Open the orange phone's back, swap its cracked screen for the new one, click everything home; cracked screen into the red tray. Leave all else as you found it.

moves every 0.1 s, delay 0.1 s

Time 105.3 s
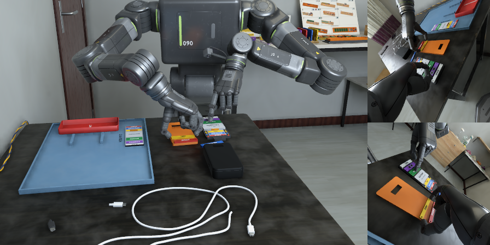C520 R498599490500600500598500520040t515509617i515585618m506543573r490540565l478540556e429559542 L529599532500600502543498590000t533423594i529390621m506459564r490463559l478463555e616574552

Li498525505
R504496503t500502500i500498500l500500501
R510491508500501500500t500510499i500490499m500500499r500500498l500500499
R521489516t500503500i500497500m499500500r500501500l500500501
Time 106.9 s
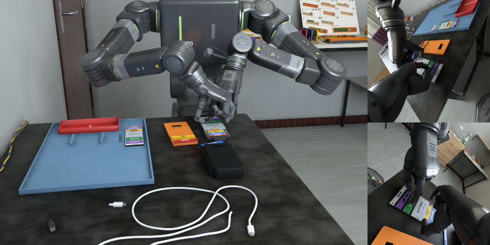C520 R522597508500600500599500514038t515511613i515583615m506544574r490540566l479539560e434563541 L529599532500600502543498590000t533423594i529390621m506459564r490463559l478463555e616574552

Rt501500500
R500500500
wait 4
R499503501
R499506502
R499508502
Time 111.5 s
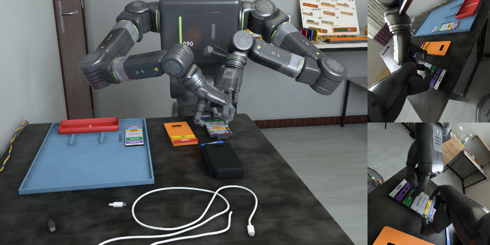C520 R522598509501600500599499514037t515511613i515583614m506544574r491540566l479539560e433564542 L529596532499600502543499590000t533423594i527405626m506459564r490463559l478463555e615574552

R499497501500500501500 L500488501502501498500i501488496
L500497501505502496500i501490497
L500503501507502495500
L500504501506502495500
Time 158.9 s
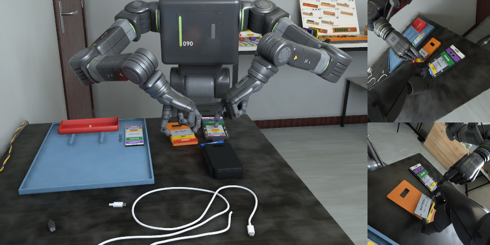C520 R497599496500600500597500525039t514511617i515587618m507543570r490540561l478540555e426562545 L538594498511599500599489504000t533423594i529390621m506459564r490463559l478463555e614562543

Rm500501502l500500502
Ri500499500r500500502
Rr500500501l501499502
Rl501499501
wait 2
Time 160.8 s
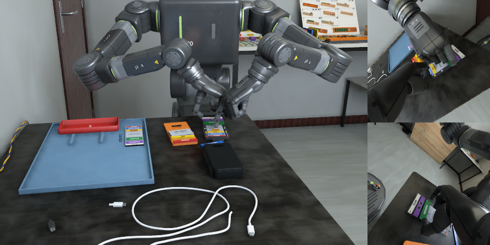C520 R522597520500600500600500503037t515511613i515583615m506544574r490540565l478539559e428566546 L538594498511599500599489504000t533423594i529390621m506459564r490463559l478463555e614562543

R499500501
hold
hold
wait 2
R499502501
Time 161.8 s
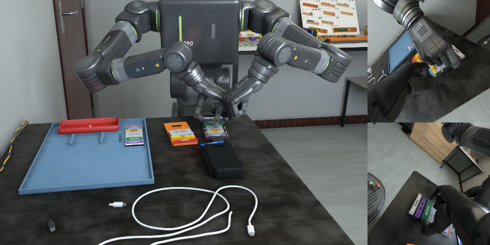C520 R522599520500600500600500503038t515511614i515583615m506544574r490540565l478539559e428568546 L538594498511599500599489504000t533423594i529390621m506459564r490463559l478463555e614562543

R500505501
R499503501
R499503501i500497496
Rt500501500i500497498
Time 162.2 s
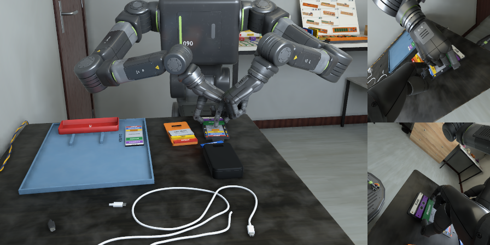C520 R522601520500600500600500503039t515510613i515584615m506544574r490540565l478539559e428569547 L538594498511599500599489504000t533423594i529390621m506459564r490463559l478463555e614562543

R500504501t501506499i501494500m500500499
R500505501t501507498i501495501m500500498r500500499l500500499
R499506501
R499507502r500500498
Rm500500499l501500499
R500505502i500495500
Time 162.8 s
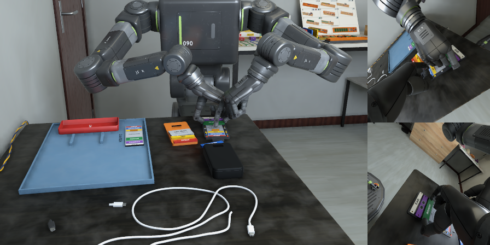C520 R522601520501600500600499503036t515512612i516582613m506544572r491540564l478539558e428569547 L538594498511599500599489504000t533423594i529390621m506459564r490463559l478463555e614562543

R500503502
R500501502
R500499502
R500498501
R500498501
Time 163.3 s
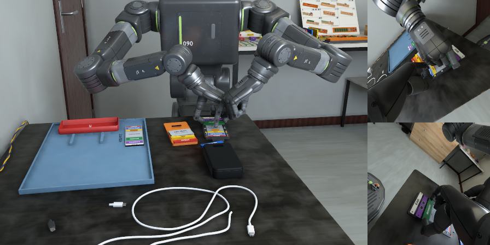C520 R522601520501600500600499503036t515512612i515581613m506544572r491540563l479539558e428569547 L538594498511599500599489504000t533423594i529390621m506459564r490463559l478463555e614562543

R499498501t500507499i501494499m500500499
R499498501t500508499l500501499
Ri501492499r499501499
R500497501t500509498i501491498
hold
R500498501t501511498i501490497m500500499r500500499
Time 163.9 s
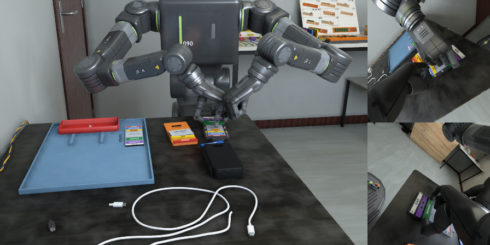C520 R522601520500600500600500503035t515512612i515581613m506544571r490541563l479540557e428568547 L538594498511599500599489504000t533423594i529390621m506459564r490463559l478463555e614562543

hold
Rt500512498i501488497l500500499
hold
Rt501514498i502486497m500500499 L500500501
L502502502
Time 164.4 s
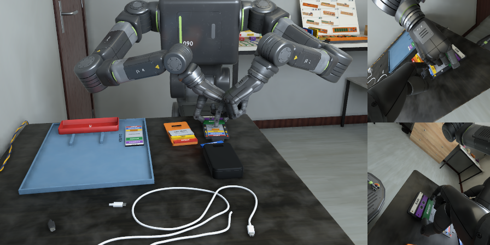C520 R522600520500600500600500503035t515512612i515581613m507544570r490541562l478540556e428568546 L538594498511599500599489504000t533423594i529390621m506459564r490463559l478463555e614562543

Rt501515497i502485496r500501499 L503505503500499500500
L502506502
Rt500517497i502483496m500500499l501500499 L500508501
L499508501
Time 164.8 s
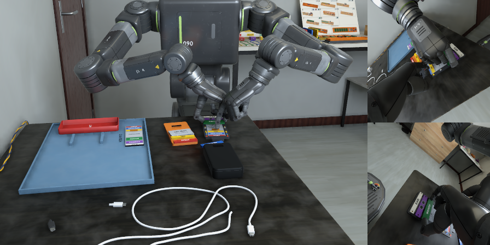C520 R522600520500600500600500503035t516512612i515581613m507544569r490541561l478540556e428568546 L539596498511599500599489504000t533423594i529390621m506459564r490463559l478463555e615562544

Rt500518496i502482495r500500499 L500509501
Rt501519496i503481495 L502509501
L503511501
Rt501521495i502480494m500500499 L504514502
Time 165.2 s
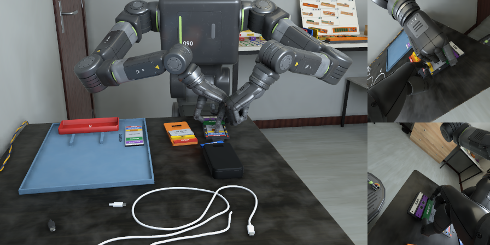C520 R522601520500600500600500503035t515512612i515581613m507544568r490541560l479540555e428568547 L539599498510600500599490505000t533423594i530389621m506459564r490463559l478463555e615564545

Rt501522495i502479494l500500499 L504517502i499503501
L504520502i498504502
Rt502524494i504478493r500500499 L503520502i498506502
L502519502
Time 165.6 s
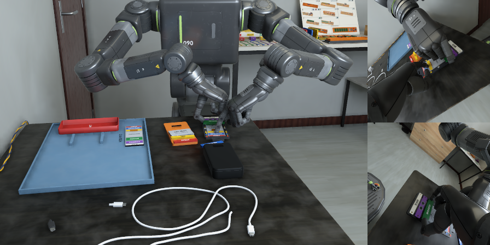C520 R522600520500600500600500503035t515512612i515581613m507544567r490541560l479540554e429568547 L540600498505600499600495505000t533423594i530384619m506459564r490463559l478463555e617565547

Rt502525493i503477492m500500499 Li497507503
Li497509504
R499498501t502527492i503475491r500501499l500501499 Li496511505
Li496513506
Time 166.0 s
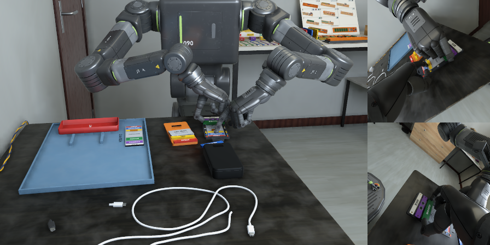C520 R522600520500600500600500503035t515512612i515581613m507544566r490541559l479540554e429568547 L540601498503600500600497504000t533423594i531381617m506459564r490463559l478463555e617566548

Rt502528492i504474491 Li496515506
R500498500 Li496516507
Rt503530491i505472490m500501499 Li496517507
R499498500 Li496518507
R499498500t502531490i505471489 Li495519507
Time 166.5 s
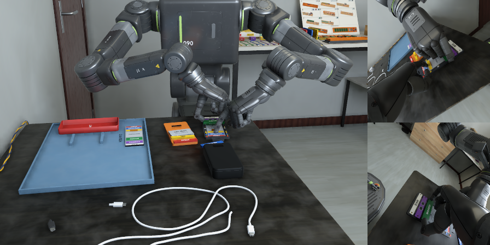C520 R522600521500600500600500503035t516512613i515581613m507544566r490542559l478541553e429568546 L540601498503600500600497504000t533423594i530382617m506459564r490463559l478463555e617566548

R499498499 Li495520508
R499498499t502532489i505470488r500500499 Li495521508
Rt502533488i505469487m500500499l500500499 Li496522508
Li496523508
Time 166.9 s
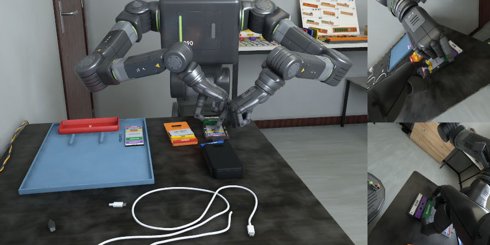C520 R522599521500600500600500503035t516513613i516581613m507545565r490542558l478541553e429568546 L540601498502600500600498504000t533423594i529383618m506459564r490463559l478463555e617566548

Rt502534487i504467486 Li496524508
Li495524508
Rt502535486i505466485r499501499 Li495526508
hold
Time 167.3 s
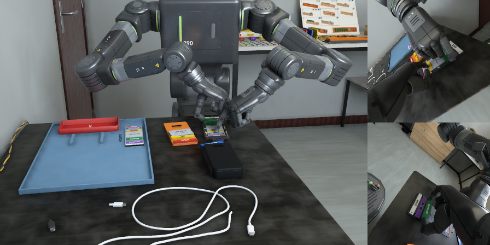C520 R522599521500600500600500503035t516513613i519581614m507545564r490542558l478541552e429568546 L539601498502600500600498504000t533423594i529384619m506459564r490463559l478463555e617566548

Rt503535486i498464483m500500499 Li496526507
Rt508536485i491465482 Li496527507
Rt510536484i493463481
Li496528507
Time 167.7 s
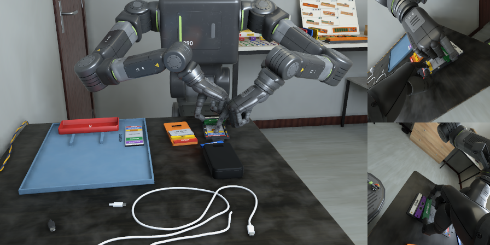C520 R522599521500600500600500503035t514514613i517582614m507545564r489543557l478541552e428568546 L539600498502600500600498504000t533423594i529386620m506459564r490463559l478463555e617566548

R500499499 Li495528507
R500499499t503537483i504461481m500500499r500500499l500501499 Li495529507
hold
Li495530506
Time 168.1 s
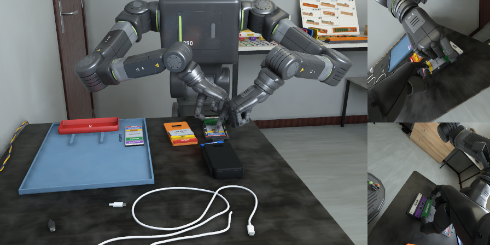C520 R522599520500600500600500503034t518515613i519583614m507545563r490543557l478541552e429568546 L539600498502600500600498504000t533423594i529386620m506459564r490463559l478463555e617566548

hold
Li495531506
R499499499 Li495532506
R496492499500499500500
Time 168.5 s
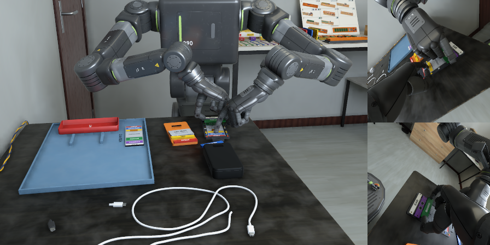C520 R522599520500600500600500503033t518516612i517585613m507545563r490543556l478542551e429568546 L539600498502600500600498504000t533423594i529387620m506459564r490463559l478463555e617566548

R489485499500498500500 L506518501i495532506
R475486498500495500500 L502515501i495533506
R461494496501493501500 L498511501
R455499489501491500500 L495508501
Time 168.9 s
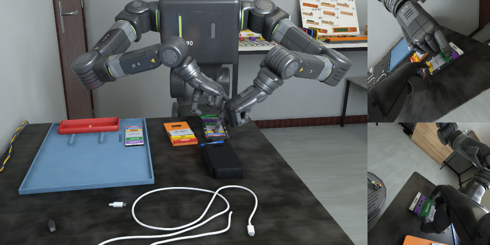C520 R517595520500600500600500506033t518516612i517585613m507545563r490543556l478542551e425566547 L538600498502600500600498504000t533423594i529389621m506459564r490463559l478463555e616566547

R455501481501491500500e479491509 L495506501500500490500i496529504
R461501475500491500500 L495505500i497526503
R468502474500492501500 L496503500i497522502
R481508482500494501500 L497500500i497519501
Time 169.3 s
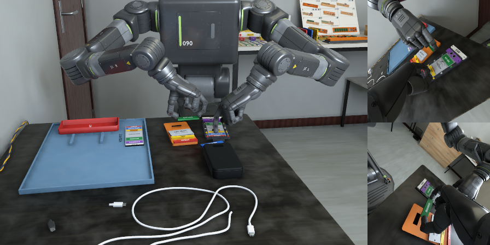C520 R500595513500600500598500518033t518516612i517585613m507545563r490543556l478542551e417563550 L535598498506600500600494504000t533423594i527403625m506459564r490463559l478463555e613565545

R492513491 L498496501i498510501
R498510499 L499491501i500502501e498491494
L500486502i501496500
R500500502 L504488507i503482498
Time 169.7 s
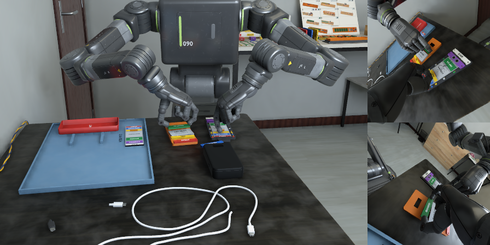C520 R495599508500600501597500523033t518516612i517585613m507545563r490543556l478542551e417563550 L534597498510599500599490504000t533423595i525416626m506459564r490463559l478463555e612563542

L509494513i503479496
L512499515i502483496
L511500513i501490497
L506500509
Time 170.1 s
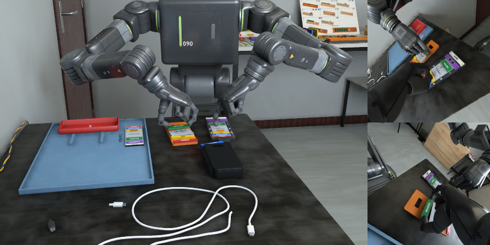C520 R495599508500600500597500523033t518516612i517585613m507545563r490543556l478542551e417563550 L536594502511599500599489504000t533423595i528395623m506459564r490463559l478463555e615562544

hold
L500499501
hold
R500499501t502534485i505458481
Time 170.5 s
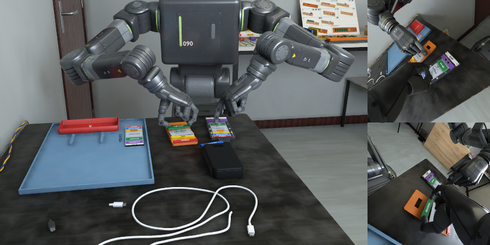C520 R495599508499600500597500523033t518516612i517585613m507545563r490543556l478542551e417563550 L538594504511599500599489504000t533423594i528391622m506459564r490463559l478463555e617562546

hold
hold
R500499502
L500500500
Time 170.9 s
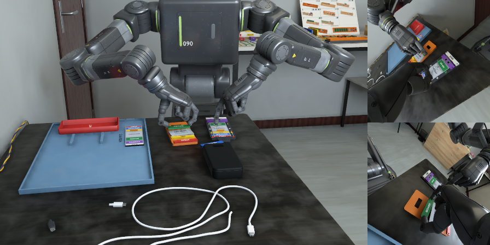C520 R495599508499600500597500523033t518516613i515584613m507545563r490543556l478542551e417563550 L538594504511599500599489504000t533423594i528391622m506459564r490463559l478463555e617562545

hold
R500499501
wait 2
Rt500519494i504476494
Rt500499500i500499500
